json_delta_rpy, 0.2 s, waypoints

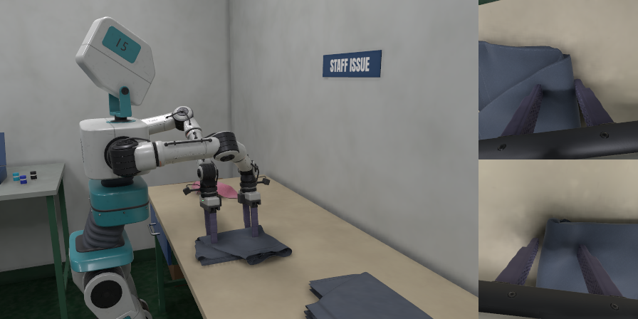R 533 -84 818, -1 -14 -99, -5 -99 14, 67. L 367 -76 818, -1 -15 -99, 6 99 -15, 55. Base. Camera -100 -1439 1441, 39 90 -21, 92 -40 -2

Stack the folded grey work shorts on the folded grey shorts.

{"right": {"position": {"x": 0.2, "y": -1.1, "z": -0.9}, "rotation": {"roll": 0.5, "pitch": 0.1, "yaw": 0.0}, "grip": 0.41}, "left": {"position": {"x": 0.0, "y": -0.1, "z": -0.3}, "rotation": {"roll": 0.7, "pitch": -0.1, "yaw": 0.0}}}
